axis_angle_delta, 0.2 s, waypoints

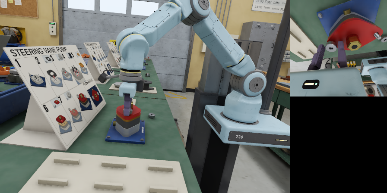R 319 -511 102, 1 1 -100, -100 4 -1, 37. Camera 906 -478 312, -96 3 -28, 0 100 9

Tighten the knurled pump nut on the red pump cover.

position: 0.0 -0.2 -0.1; rotation: 0.03 -0.06 1.00 7.5
